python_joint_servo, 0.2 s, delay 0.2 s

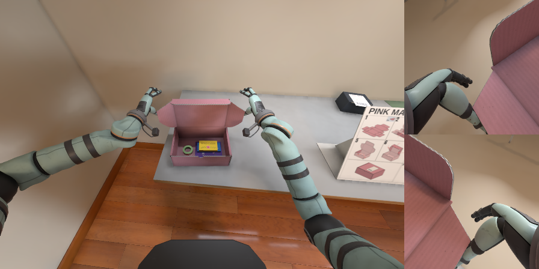R joints 29 21 -9 105 18 -36 35, 632 -166 214, 75 30 -59, 61 3 79, 81, tips 8 -8 104, 17 87 105, 4 86 106. L joints 52 59 -55 107 -15 -47 120, 632 176 215, 76 -29 -59, -61 2 -79, 81, tips 8 9 103, 18 -85 105, 3 -86 105. Torso joints 237. Base. Head 0 41. Camera 146 0 579, 66 0 -76, 0 -100 0
right.servo_j([0.511, 0.366, -0.150, 1.832, 0.317, -0.633, 0.607])
right.gripper.move(0.081)
right.move_thumb(0.008, -0.008, 0.104)
right.move_index(0.017, 0.087, 0.105)
right.move_middle(0.004, 0.086, 0.106)
left.servo_j([0.903, 1.038, -0.963, 1.859, -0.260, -0.824, 2.091])
left.gripper.move(0.081)
left.move_thumb(0.008, 0.009, 0.103)
left.move_index(0.018, -0.085, 0.105)
left.move_middle(0.003, -0.086, 0.105)
torso.move(0.237)
base.move(0.000, 0.000, 0.000)
head.move(-0.001, 0.721)

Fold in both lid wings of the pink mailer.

right.servo_j([0.479, 0.440, -0.229, 1.904, 0.456, -0.602, 0.619])
right.move_thumb(0.017, -0.013, 0.102)
right.move_index(0.017, 0.089, 0.104)
right.move_middle(0.004, 0.090, 0.105)
left.servo_j([0.875, 1.049, -0.972, 1.935, -0.334, -0.726, 2.145])
left.move_thumb(0.017, 0.013, 0.103)
left.move_index(0.018, -0.089, 0.104)
left.move_middle(0.003, -0.090, 0.105)
torso.move(0.236)
head.move(0.001, 0.720)
